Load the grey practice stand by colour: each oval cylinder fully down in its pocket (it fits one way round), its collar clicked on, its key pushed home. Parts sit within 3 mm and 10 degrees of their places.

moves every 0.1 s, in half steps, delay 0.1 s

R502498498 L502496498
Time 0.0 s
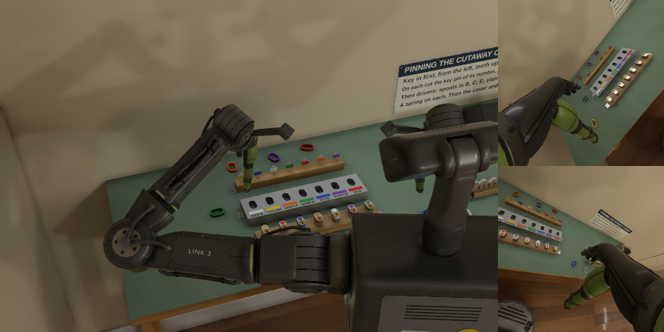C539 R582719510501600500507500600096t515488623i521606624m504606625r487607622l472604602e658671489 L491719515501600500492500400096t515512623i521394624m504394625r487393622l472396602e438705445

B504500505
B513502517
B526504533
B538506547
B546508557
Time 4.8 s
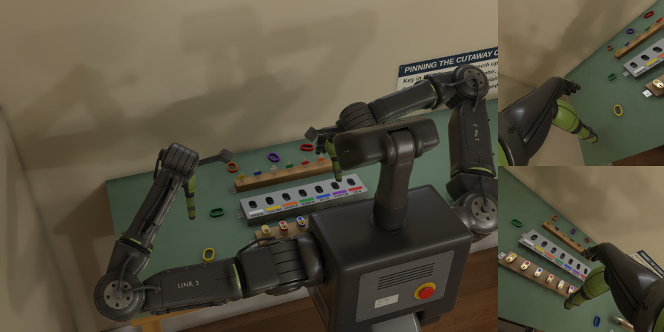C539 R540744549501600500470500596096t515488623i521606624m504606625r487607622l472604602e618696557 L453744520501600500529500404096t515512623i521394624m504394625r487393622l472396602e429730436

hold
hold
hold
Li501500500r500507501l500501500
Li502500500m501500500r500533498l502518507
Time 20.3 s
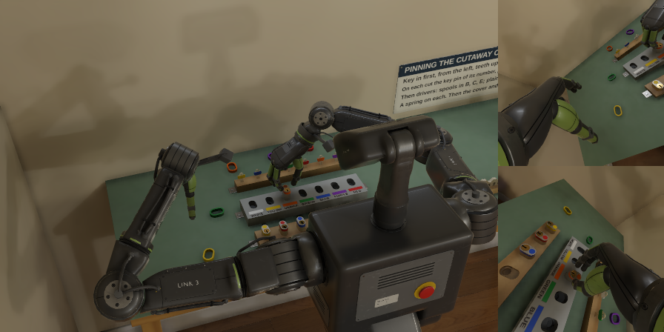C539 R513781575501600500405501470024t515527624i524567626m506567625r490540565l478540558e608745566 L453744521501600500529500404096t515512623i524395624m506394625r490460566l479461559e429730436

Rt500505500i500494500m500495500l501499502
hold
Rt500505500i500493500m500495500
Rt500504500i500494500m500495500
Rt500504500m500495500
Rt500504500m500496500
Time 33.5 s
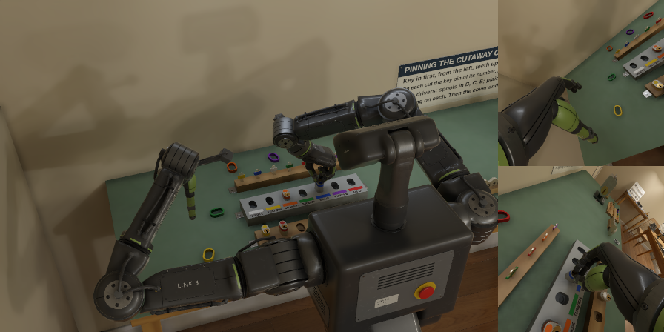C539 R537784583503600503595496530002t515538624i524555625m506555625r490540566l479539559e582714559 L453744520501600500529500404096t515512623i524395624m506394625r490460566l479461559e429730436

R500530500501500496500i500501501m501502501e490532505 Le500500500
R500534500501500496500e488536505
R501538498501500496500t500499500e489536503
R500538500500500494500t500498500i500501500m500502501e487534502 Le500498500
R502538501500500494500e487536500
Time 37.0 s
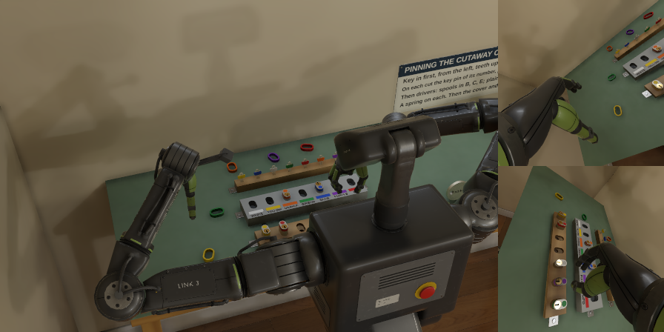C539 R555776561500600501400500503030t515524625i524570625m506569625r490540566l479539560e654717552 L453744521501600500529500404096t515512623i524395624m506394625r490460566l479461559e429731437

R515512484500440500500 Le501494496
R515520484500456500500
R512532487500476500500
R509540490
R506526495
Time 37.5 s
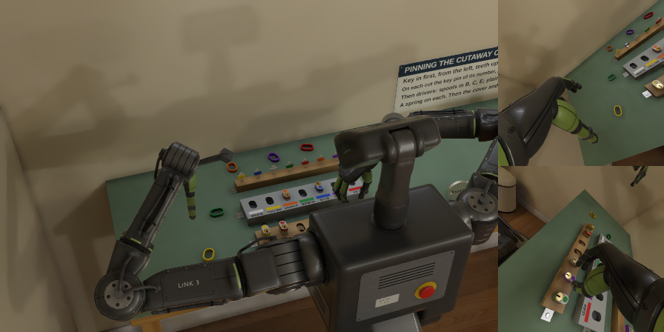C539 R558783557500600500405500470030t515524625i524570625m506569625r490540566l479539560e654725554 L453744521501600500529500404096t515512623i524395624m506394625r490460566l479461559e429730436

R502508499
hold
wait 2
R502500501
R502510501
R502522501
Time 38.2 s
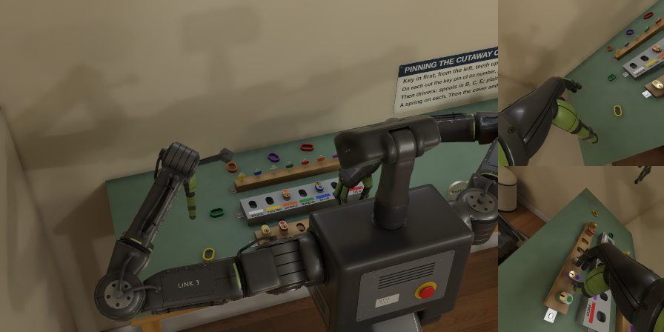C539 R558785557500600500405500470030t515524625i524570625m506569625r490540566l479539560e654726554 L453744521501600500529500404096t515512623i524395624m506394625r490460566l479461559e429730436

R500528500
R500526500
R502516499501500498500
R502504499
hold
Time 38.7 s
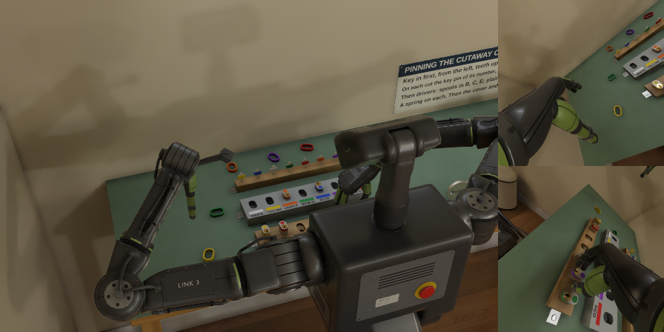C539 R558790557501600500405501470030t515524625i524570625m506569625r490540566l479539560e654728554 L453744521501600500529500404096t515512623i524395624m506394625r490460566l479461559e429730436

Rt500507500i500494500m500495501
Ri500489500m500490501
Rt500507500i500490500m500493500
Rt500506500
Rt501504499i500498499m500497499
Rt501511497i499496498m500494498r500501498l500500498
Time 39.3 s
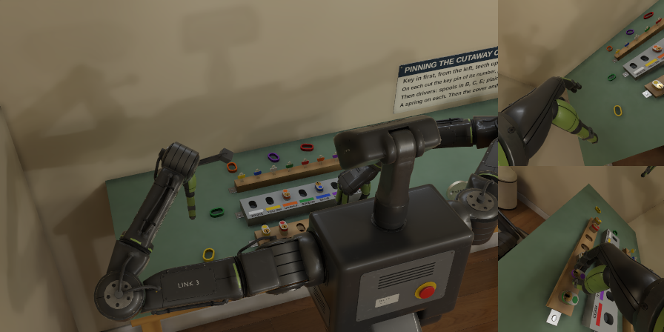C539 R558790557501600500405501470016t515530625i524561626m506562626r490540566l479539560e654728554 L453744521501600500529500404096t515512623i524395624m506394625r490460566l479461559e429730436

Rt502516494i498492497m500491496r500500497
Rt502517494i498491497l501500497
Rt501517494i499490497m499490496r500500497
Ri499490497r500500497l501501497
Rm499490496r500500497
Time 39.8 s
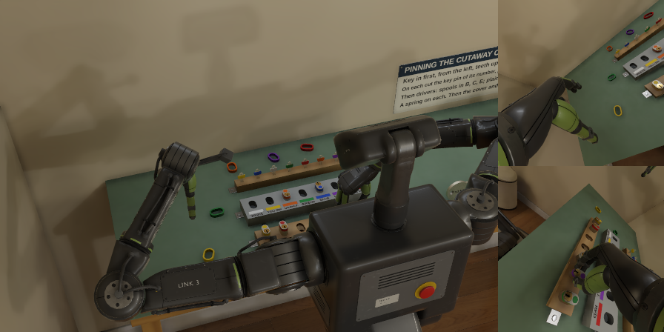C539 R558791557501600500405501470014t515532624i524561625m506561626r490540563l479539557e654729554 L453744521501600500529500404096t515512623i524395624m506394625r490460566l479461559e429730436

Rr500500497l500500498
Rr500500497l500500498
R502492501
R502468501r499501498l500501498
R501442502500502500500e504472495
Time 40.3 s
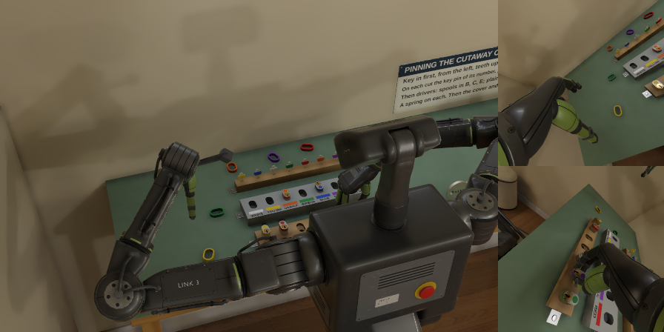C539 R558790557501600500405501470014t515532624i524561625m506561626r491540559l479540553e654728554 L453744521501600500529500404096t515512623i524395624m506394625r490460566l479461559e429730436

R500434508500514500500e505466491
R495444515500532500500r500501499l500501499e507468490 Le499500502
R494466519500552500500e510468486
R497482518500568500500e508466486 Le501492496
R497492516500576500500r500501499l500500499e503468490
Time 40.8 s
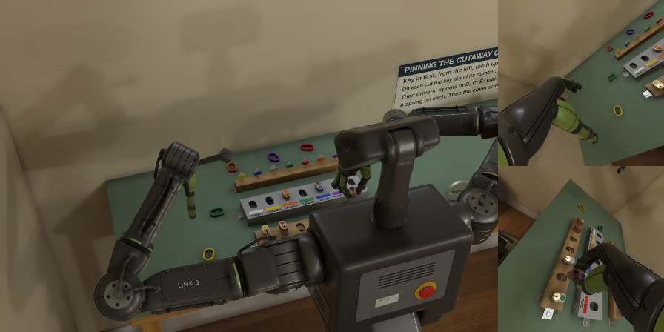C539 R557777561501600500400501499014t515532624i524560625m506561626r490541557l478542552e656719551 L453744521501600500528500404096t515512623i524395624m506394625r490460566l479461559e429731437

R494492519499578502500e490470499
R492494520499578502500
R493494523502578501500
R492496525502580501500
R492496525500580500500
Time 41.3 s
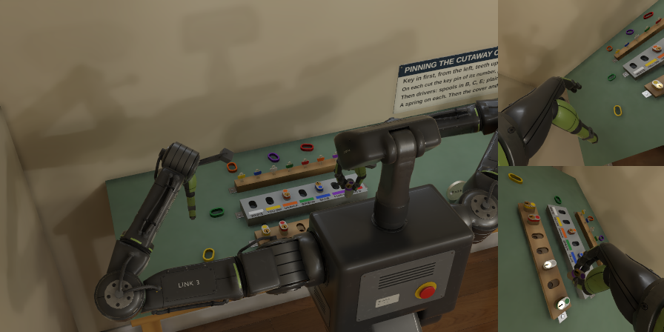C539 R556776567501600500424500566014t515532624i524560625m506561626r490542556l478542551e649713554 L453744521501600500529500404096t515512623i524395624m506394625r490460566l479461559e429730436

R492498525500578500500e429476527
R492498525500578500500e422474524
R492496525502578501500e418480523
R495496524502578501500e417486519
R495498524500580500500e418490517
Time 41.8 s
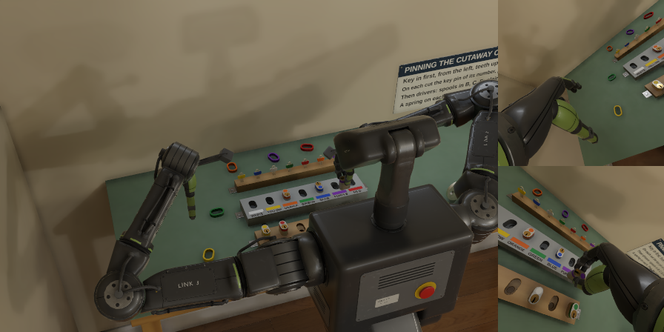C539 R553775574500600501488499599014t515532624i524560625m506561626r490542556l478542551e629708560 L453744521501600500529500404096t515512623i524395624m506394625r490460566l479461559e429730436

R495498524500578500500e421496512
R495498524500578500500e426502511
R495498524500576500500e431506506
R494498521500578500500e430492498
R495500517500578500500e428476489 Le501496498
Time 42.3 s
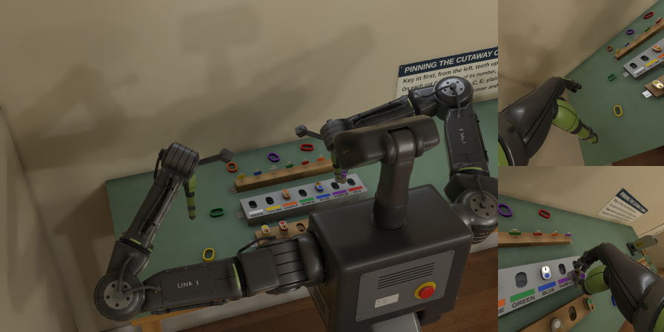C539 R551776581501600501558499582014t515532624i524560625m506561626r490542556l478542551e609707562 L453744521501600500529500404096t515512623i524395624m506394625r490460566l479461559e429730436

R497500516502576501500e435482489
R497502516502572501500e447502495 Le499502502
R497512516500554500500e462520501
R499520516500532500500
R500530513502514501500
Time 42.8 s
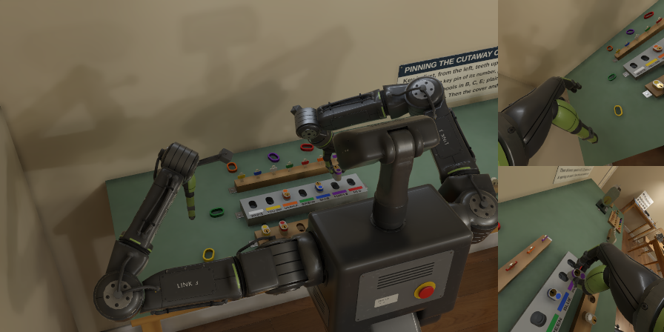C539 R549778585501600501594499533014t515532624i524560625m506561626r490542556l478542551e596709561 L453744521501600500529500404096t515512623i524395624m506394625r490460566l479461559e429730436

R500534506
R501522502
hold
hold
hold
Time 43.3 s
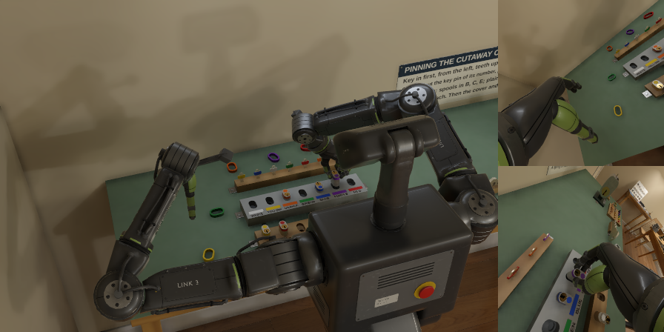C539 R549784587501600502595499530014t515532624i524560625m506561626r490542556l478542551e595712562 L453744521501600500529500404096t515512623i524395624m506394625r490460566l479461559e429730436

hold
R503502497497502503500
R503506497496502505500
R502508499499502504500
R502508499
R502508499
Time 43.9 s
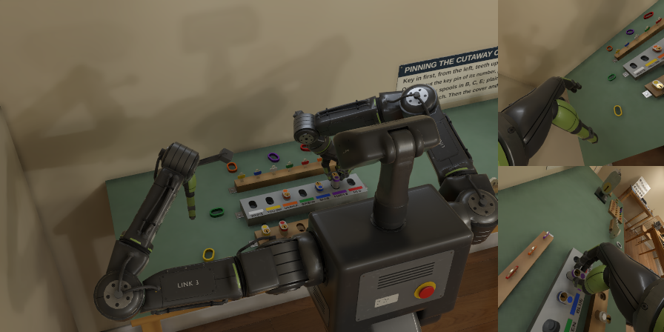C539 R549786587498600500596502529014t515532624i524560625m506561626r490542556l478542551e596713563 L453744521501600500529500404096t515512623i524395624m506394625r490460566l479461559e429730436

R502506499
R502502499
R502502499
hold
hold
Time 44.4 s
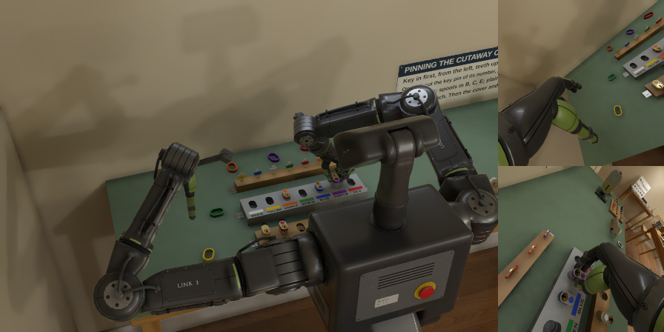C539 R549787587498600500596502529014t515532624i524560625m506561625r490542556l478542551e596714563 L453744521501600500529500404096t515512623i524395624m506394625r490460566l479461559e429730436

Rt502513496i498493497m500493497r500501500
Rt501505499i499498499m500498499
Rt500499500i500501500m500501500r500499500
Rt500497500i501503500m500503500r500499500
Rt500495500i501505500m500505500
Ri500504500
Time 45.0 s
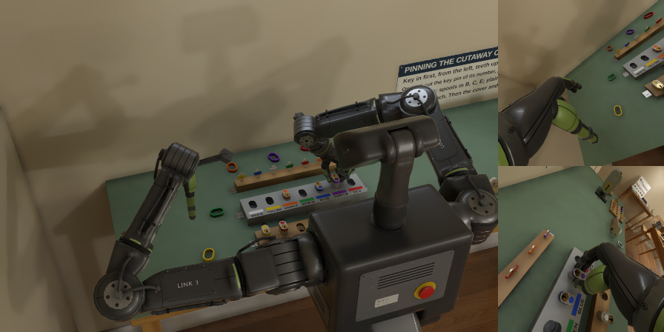C539 R549787587498600500596502529019t515529624i524563625m506563626r490542556l478542551e596714563 L453744521501600500529500404096t515512623i524395624m506394625r490460566l479461559e429730436

Rt500498500i500503500r500499502l500499501
Rr500499506l501498505
R501494498t500501500l500499504
R501478498l501498504
R499462496501498498500i499500500r500500502l501499504
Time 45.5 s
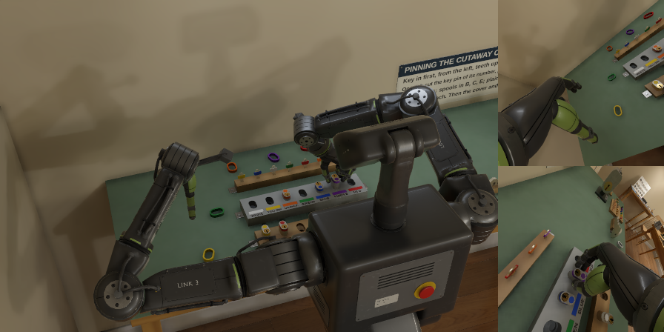C539 R549786587498600500596501529025t515527624i524566625m506567626r490541562l478540555e596713563 L453744521501600500529500404096t515512623i524395624m506394625r490460566l479461559e429730436

R501470496r500500502l501499504
Rr500500502
R502498501r500500502
R502498501t500505500i500496500m500494500r500500502
hold
